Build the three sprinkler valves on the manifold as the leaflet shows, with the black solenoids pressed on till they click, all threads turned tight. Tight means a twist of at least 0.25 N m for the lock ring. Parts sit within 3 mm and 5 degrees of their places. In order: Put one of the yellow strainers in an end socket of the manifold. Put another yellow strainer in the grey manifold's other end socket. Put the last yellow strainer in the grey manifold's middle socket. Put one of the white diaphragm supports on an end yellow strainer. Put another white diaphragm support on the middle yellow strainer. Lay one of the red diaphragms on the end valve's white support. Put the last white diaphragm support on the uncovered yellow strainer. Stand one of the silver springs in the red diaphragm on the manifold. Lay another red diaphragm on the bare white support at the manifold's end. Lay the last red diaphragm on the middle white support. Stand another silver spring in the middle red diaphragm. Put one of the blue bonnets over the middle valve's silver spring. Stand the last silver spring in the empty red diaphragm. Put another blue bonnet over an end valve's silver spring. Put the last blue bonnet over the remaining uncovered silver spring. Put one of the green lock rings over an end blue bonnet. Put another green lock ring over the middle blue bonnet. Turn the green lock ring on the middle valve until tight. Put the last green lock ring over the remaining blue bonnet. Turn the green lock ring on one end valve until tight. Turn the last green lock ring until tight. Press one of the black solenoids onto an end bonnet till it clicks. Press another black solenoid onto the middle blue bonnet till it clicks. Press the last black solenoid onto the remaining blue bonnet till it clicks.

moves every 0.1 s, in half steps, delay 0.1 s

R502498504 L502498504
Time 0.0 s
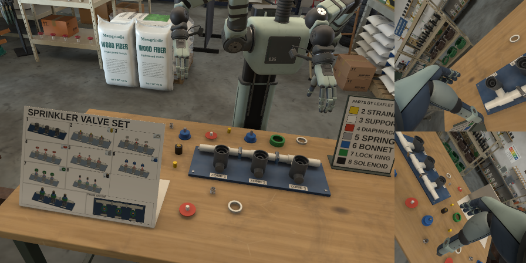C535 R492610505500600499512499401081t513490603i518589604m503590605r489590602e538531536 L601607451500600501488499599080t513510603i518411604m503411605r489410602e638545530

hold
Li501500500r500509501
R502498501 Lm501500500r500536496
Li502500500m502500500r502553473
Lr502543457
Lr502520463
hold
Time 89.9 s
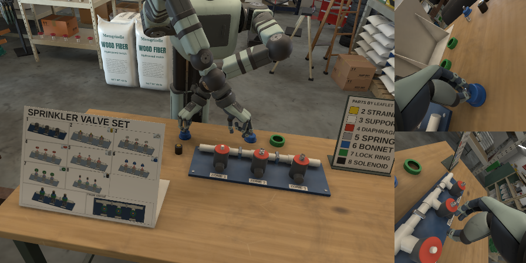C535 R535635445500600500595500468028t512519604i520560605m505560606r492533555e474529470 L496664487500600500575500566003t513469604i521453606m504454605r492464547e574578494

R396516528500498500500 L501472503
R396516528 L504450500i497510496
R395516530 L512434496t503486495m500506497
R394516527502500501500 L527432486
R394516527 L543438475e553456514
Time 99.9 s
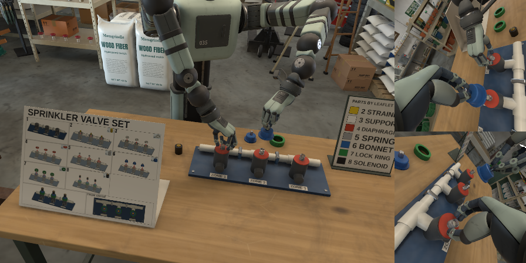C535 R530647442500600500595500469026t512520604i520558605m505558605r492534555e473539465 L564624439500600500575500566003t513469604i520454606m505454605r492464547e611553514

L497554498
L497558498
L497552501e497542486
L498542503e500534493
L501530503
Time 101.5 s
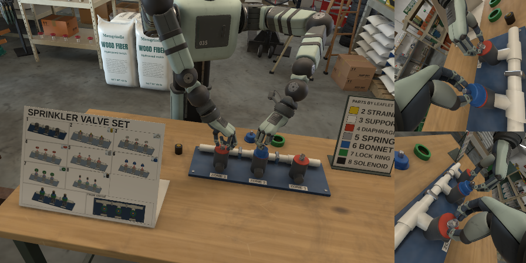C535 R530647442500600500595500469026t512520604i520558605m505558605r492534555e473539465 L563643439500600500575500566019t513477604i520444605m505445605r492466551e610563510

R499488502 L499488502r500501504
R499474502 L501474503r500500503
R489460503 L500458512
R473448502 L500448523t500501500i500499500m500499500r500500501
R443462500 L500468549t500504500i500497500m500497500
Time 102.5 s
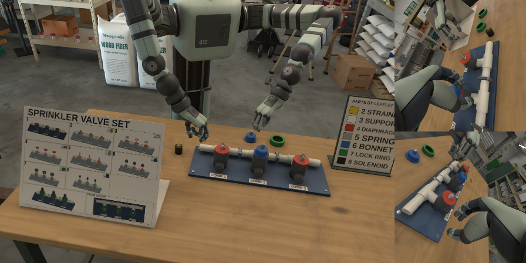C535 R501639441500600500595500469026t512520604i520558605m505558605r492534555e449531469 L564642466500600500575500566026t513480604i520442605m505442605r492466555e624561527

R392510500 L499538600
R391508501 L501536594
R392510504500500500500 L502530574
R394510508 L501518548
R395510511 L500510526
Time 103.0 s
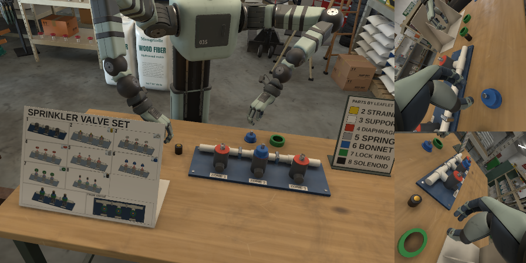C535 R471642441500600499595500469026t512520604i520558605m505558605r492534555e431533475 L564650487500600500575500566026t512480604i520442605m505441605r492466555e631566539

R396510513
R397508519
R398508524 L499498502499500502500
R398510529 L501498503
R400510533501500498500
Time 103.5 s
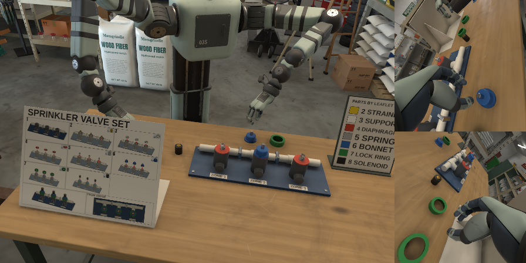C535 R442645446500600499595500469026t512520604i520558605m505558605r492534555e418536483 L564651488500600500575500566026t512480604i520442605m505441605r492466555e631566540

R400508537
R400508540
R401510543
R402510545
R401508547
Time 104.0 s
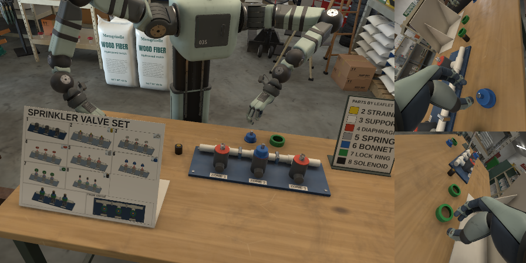C535 R415648456501600500595499469026t512520604i520558605m505558605r492534555e409542489 L564651488500600500575500566026t512480604i520442605m505441605r492466555e631566540

R401508547e471536517
R406510546e474544512
R413508543e471550517
R433506532e474544519
R456504522
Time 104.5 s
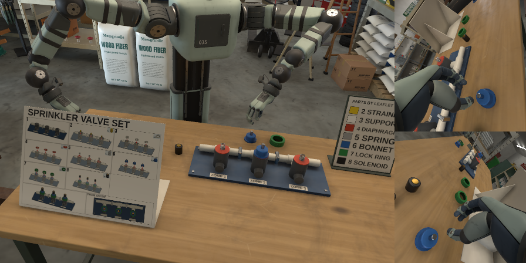C535 R390651467501600500595499469026t512520604i520558605m505558605r492534555e400553495 L564651488500600500575500566026t512480604i520442605m505441605r492466555e631566540

R478500512
R494498506
hold
hold
R499516502 L502518501
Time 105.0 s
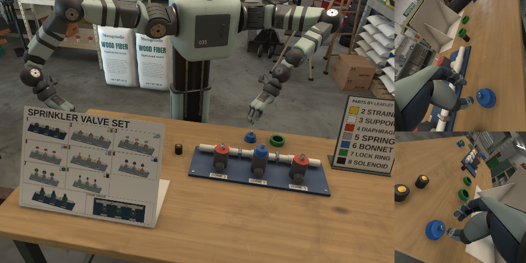C535 R388651469501600500595499469026t512520604i520558605m505558605r492534555e399555496 L564651488500600500575500566026t512480604i520442605m505441605r492466555e631566540

R497534501 L502538501
R497546501 L502550501e497534486
R499548502t500501500i500498500m500498500 L500552500t500499500i499502500m500501500
R501538503t500504500i500495500m500495500 L502542501t500496500i499505500m500504500
R501524503i500495500m500495500 L501526503i500505500
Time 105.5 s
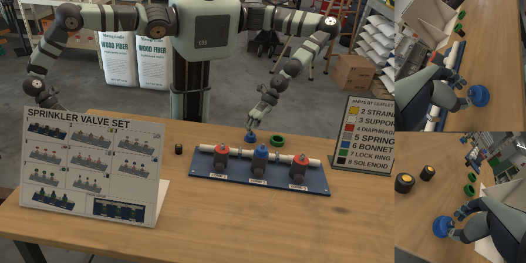C535 R387662468501600500595499469022t512521604i520556605m505556606r492534555e397564498 L564663488500600500575500566023t513479604i520444605m505443605r492466555e630574537

R502510504t500504501i500495500m500494500 L502512504t500496500i500505500m500505500
Rt500503501i500494500m500494500 L502504504t500496500i500505500m500505500
Rt500504500i500494500m500494500 Li500505500m500505500
Rt500506500i500494500m500494500 Lt500497500i500505500m500505500
Rt500506500i500494500m500494500 Lt500496500i500505500m500505500
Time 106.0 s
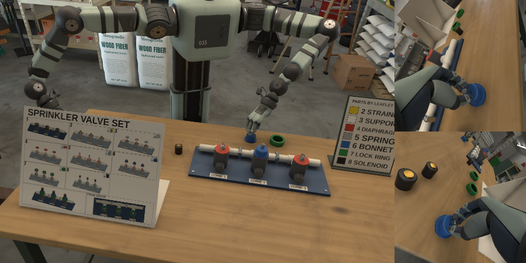C535 R387664469501600500595499469008t513527605i520548606m505548606r492534555e396565498 L564665488500600500575500566010t513474604i520451606m505450605r492466555e630575537

Rt500502500i500494500 Li500506500m500505500
Rt500506498i499497499m500497498 Lt500500501i500506500m500505500
R501500503t501512495i498496497m499495496r500500498 Lt500497499i499502499m500501499
Rt502517493i498494496m499494495 Lt501490497i499503498m500502498r500500498
Rt502516494r500500497 Lt502484494i498504497m500504497
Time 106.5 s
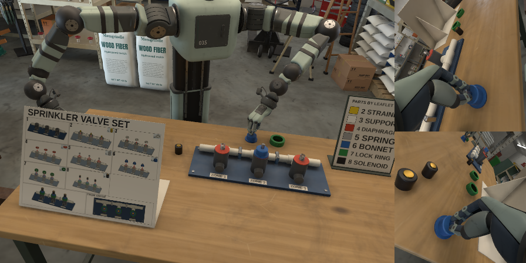C535 R387664469501600500595499469004t512529604i520546606m505546605r492534554e396565498 L564665488500600500575500566005t512473605i520457606m505454605r492466555e630575537

Rt502514495 Lt501489496i499501498m500503498r500500497
Rt501512496m500493497r500500498 Li499503498m500504498
Rr500500498 Lt501492498i499504498r500500498
Li499505498r500500498
R501490503r500500498 L501492503
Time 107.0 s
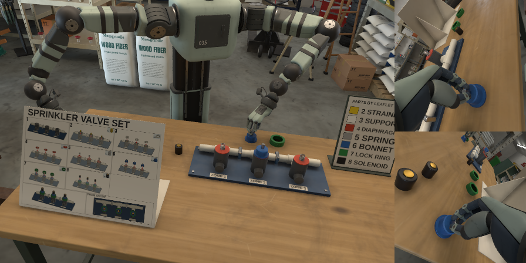C535 R387664469501600500595499469003t513530604i521546605m505546605r492534551e396565498 L564665488500600500575500566004t513471604i520455605m505453605r492466551e630575537

R501478503 L501480503t501491497r500500498
R509462501i498493497r500501498 L503460499r500500498
R523446497 L506438494i499505498m499505498r500499498
R548444494 L513428482t501491497e503462511
R579458490r500501499 L523430467m500506497r500499499
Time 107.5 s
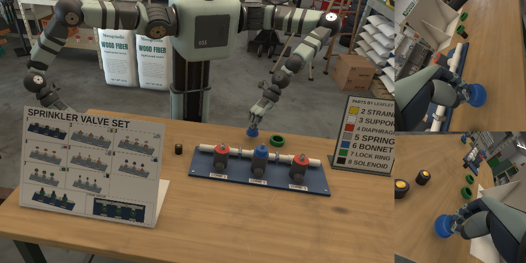C535 R392653468500600500595499469003t513530604i520546605m505546605r492535548e401554493 L565652486500600499575501566004t513470604i520455605m505453605r492466548e631568539

R598470485 L536440449t501489497i499506498m500507497r500499499
R605474482 L545450431
R605476482 L550458423r500499499
R604476484500500500500e554452472 L551460421t501488496i498506498
R604474487e553454479 L551460421
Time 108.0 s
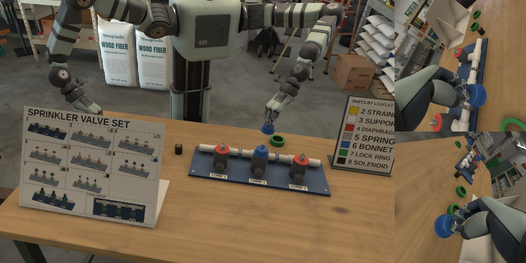C535 R420647462500600500595500469003t513530604i520546605m505546605r492536548e416539483 L577639467499600500575500566003t513470604i520456605m505453605r492464547e628559535

R605474485e553458483 L551460421
R604476484 L552460419499500497500
R604474484 L552462419
R604474484 L550464423
R604476484 L548466429
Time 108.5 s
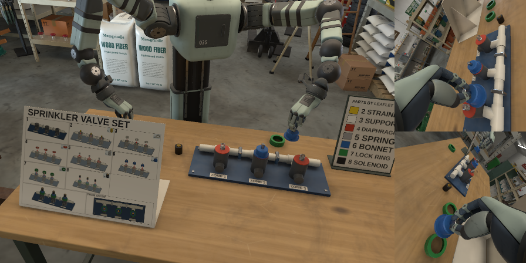C535 R448640457500600500595500469003t513530604i520546605m505546605r492536548e431529479 L591629444500600500575500566003t513470604i520455605m505453605r492464547e620555523

R604476484 L540470442
R603476486 L525480464
R603474486 L513488482
R603474486
R604474484 L502498501
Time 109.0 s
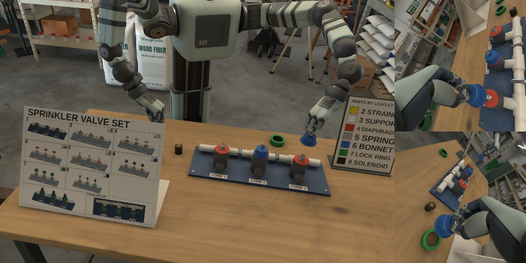C535 R477634453500600500595500469003t513530604i520546605m505546605r492536548e448522477 L597625434500600500575500566003t513470604i520455605m505453605r492464547e614555516

R604476484
R603476481499500502500
R603476481
R604476484
R604476484
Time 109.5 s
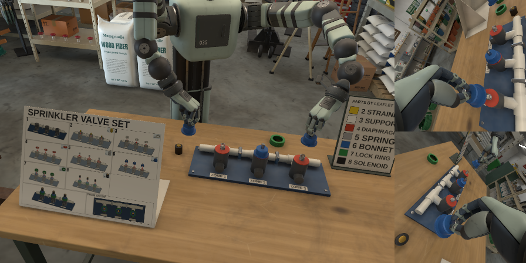C535 R506628448499600500595501469003t513530604i520546605m505546605r492536548e468518479 L597625434500600500575500566003t513470604i520455605m505453605r492464547e614555516

R599476483
R594478485
R575482489 L498498503
R549486493498500499500i498492497m500494497r500501499
R524492496
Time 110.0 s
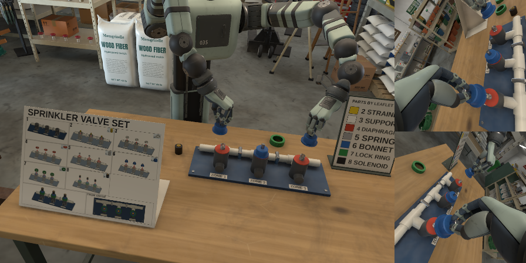C535 R528623444500600500595501469003t513530604i520546605m505546605r492536547e482518482 L598625434500600500575500566003t513470604i520455605m505453605r492464547e614555516

R507496500
hold
hold
hold
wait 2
L496498502
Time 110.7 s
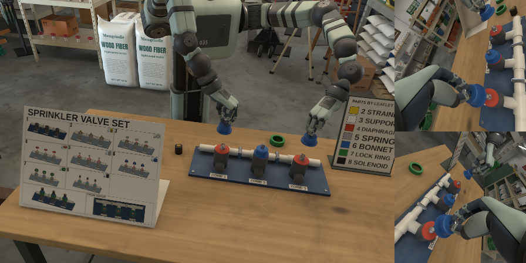C535 R530623443500600500595500469003t513530604i521546605m505546605r492537547e482519482 L598625434500600500575500566003t513470604i520455605m505453605r492464547e614555516

R494500501
hold
R497498501
hold
R499502502 L498502503
R501520498 L493520500
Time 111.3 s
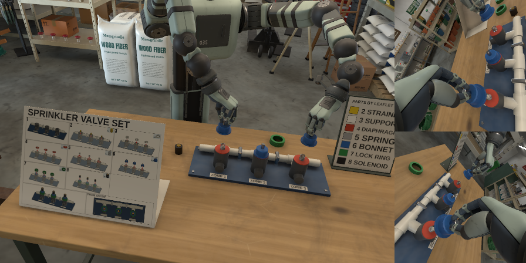C535 R529623443500600500595500469003t513530604i521546605m505546605r492537547e482519482 L597625434500600500575500566003t513470604i520455605m505453605r492464547e614555516

R503542495 L490542496
R503556495 L491554495
R501560498 L495556497
R499550502 L497548501
R498536503 L498536503e495534490
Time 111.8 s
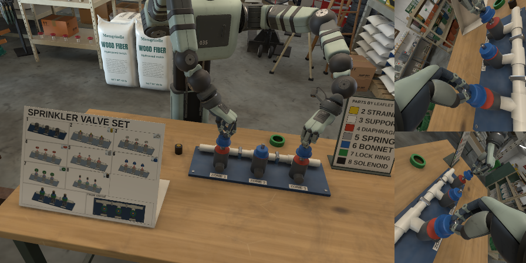C535 R530637442500600500595500469003t513530604i521546605m505546605r492537547e485529474 L596639433500600500575500566003t513470604i520455605m505453605r492464547e613562513

R498526503 L498524503
R498520503t500509497i498494497m500496498 L498518503t501491497i499505498m500506497
R499510502t500503499i499498499m500499499 L499510502t500497499i500502499m500502499
R497504501t500499500i500501500m500501500 L498504503t500501500i500499500m500499500
hold
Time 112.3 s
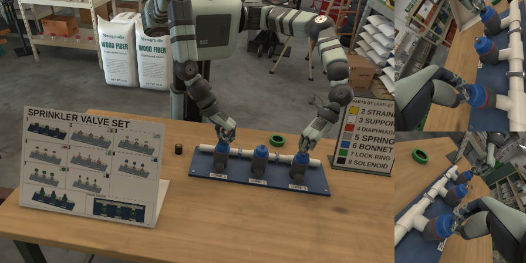C535 R530642442500600500595500469005t512529604i521547605m505547605r492537547e486532472 L596643433500600500575500566005t513472604i521455605m505453605r492464547e613566513

Ri500501500m500501500 Li500499500m500499500
Rt500499500i500501500m500501500 Lt500501500i500499500m500499500
Rt500497500i500503500m500503500 L497500501t500503500i500497500m500496500
Rt500494500i500508500m500509500r500499502 Lt500507500i501490500m500492500r500501502
R499498502m500507500r500499504 Li499491500m500494500r500502505
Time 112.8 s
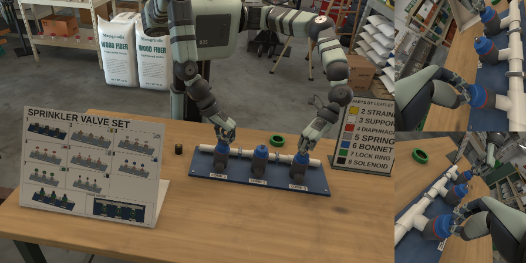C535 R530642442500600500595500469013t513525604i521551605m505551605r492536547e486532472 L596644433500600500575500566013t513475604i521450605m505448605r492464547e612566513

Rt500497500i499504500r500499504 Lt500503500i499494500r500502505
Rt500501500r500499505 Lt500499500r500501505
Rt500501500r500499504 Lr500500504
R501498503r500499504 L498496503
hold
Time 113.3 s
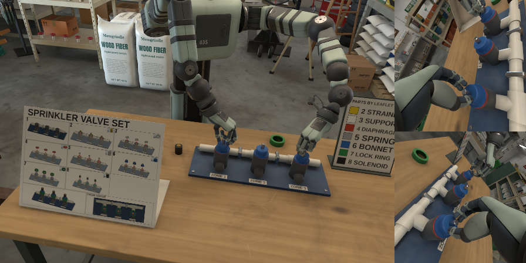C535 R530642442500600500595500469019t513523604i520555605m505555605r492534554e486532472 L596643433500600500575500566019t513477604i520445606m505445605r492466555e613566513

Lr500500501
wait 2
R496486502 L499484502
R496470502 L500468504
R493450503 L498452515
R486438503t500498500i500502500m500502500 L494446529t500502500i500498500m500498500
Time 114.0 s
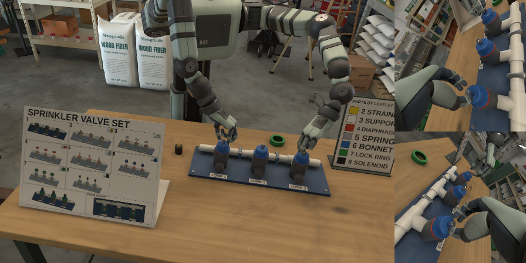C535 R530638442500600500595500469019t513523604i520555605m505555605r492534555e485528475 L596639434500600500575500566019t513477604i520445606m505445605r492466555e614562515

R468448506t500494500i500506500m500506500 L492470559t500505500i500495500m500495500
R448466508t500491500i500509500m500509500 L489504587t500508500i500492500m500492500
R429494508t500489500i500511500m500511500 L488522600t500510500i500490500m500490500e554508573
R413516508t500489500i500511500m500511500 L488526603t500511500i500489500m500489500
R403528509t500489500i500511500m500511500 L487530605502500501500t500512500i500489500m500489500
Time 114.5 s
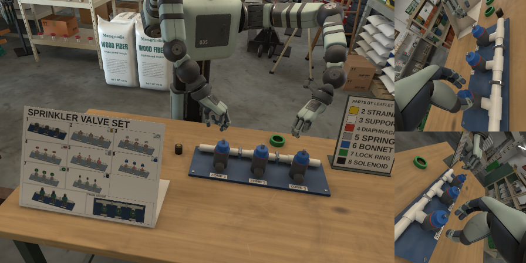C535 R517629444500600500595500469040t512513604i520566605m505566605r492534555e474522477 L594637454500600499575500566038t513486605i520435606m505435605r492466555e627559533

R399530511t500489500i500511500m500511500 L486530604t500512500i500489500m500489500
R398532513t500489500i500511500m500511500 L487532602t500512500i500489500m500489500
R401532512i500507500m500507500 L488536596
R401532512 L490548574
R400532509 L494556548
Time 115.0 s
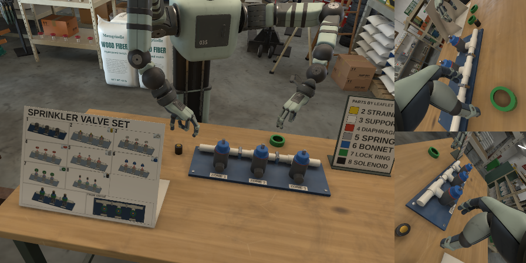C535 R490638446500600500595500469071t512498604i520581605m505581605r492534555e456527471 L591646480500600500575500566070t512502605i520419606m505419605r492466555e635564551

R400532509 L497548524
R400532509 L499534509
R400532509 L498518503
R401532512
R403530513 L498498503499500502500
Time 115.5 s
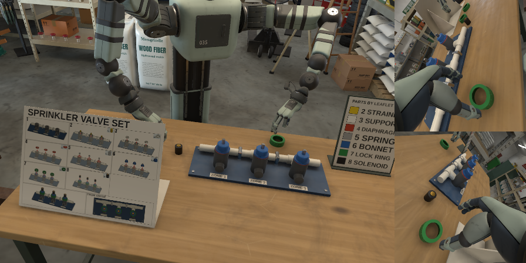C535 R463647448500600499595500469072t512497604i520582605m505581605r492534555e438536470 L590656485500600501575500566072t512503605i520419606m505419605r492466555e635567551

R404530511500500500500
R409530510
R418526508
R439518507
R464510506
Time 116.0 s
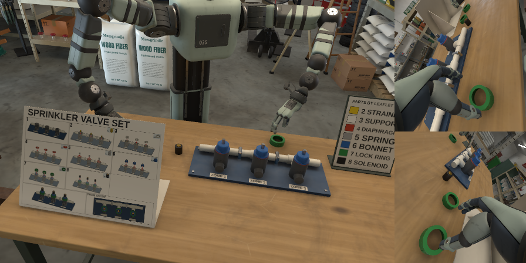C535 R439655450500600500595500469072t512497604i520582605m505581605r492534555e425545472 L590656485499600500575500566072t512503605i520419606m505419605r492466555e635567551

R486504503
hold
hold
R501498503
hold
